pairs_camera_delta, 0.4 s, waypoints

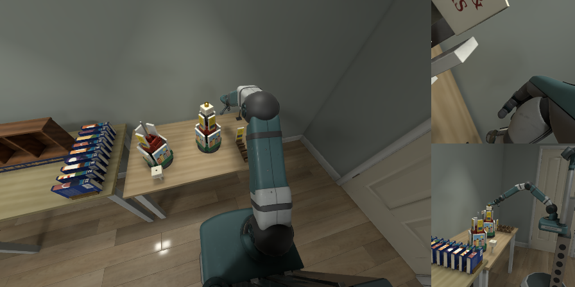R 77 -245 970, 25 31 92, -47 -79 39, 13, tips 15 27 124, 15 66 125, 6 44 75. Base. Head -9 50. Camera 874, 0 -64 -77

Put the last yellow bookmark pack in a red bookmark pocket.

position x=+107 y=+119 z=+40 rotation rx=+2.5 ry=+4.1 rz=+12.3 grip=+1 thumb thumb_x=-1 thumb_y=+0 thumb_z=-1 index index_x=+0 index_y=+0 index_z=+0 middle middle_x=-1 middle_y=+0 middle_z=-1 | base forward=+0 left=+0 turn_left=+0.0 | head pan=+0.1 tilt=+0.0
